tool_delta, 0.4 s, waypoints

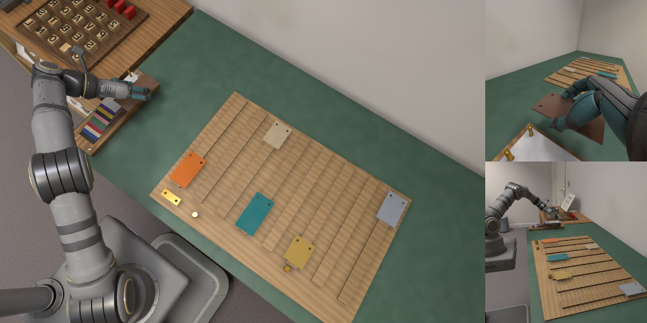R -263 743 487, 38 75 54, 88 -11 -47, 49, tips 13 8 105, 18 65 105, 4 73 105. Base. Camera 1702, 4 94 34, 100 -4 0

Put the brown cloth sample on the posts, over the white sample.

R504458502500500500485t499507500m500494500 B500500500
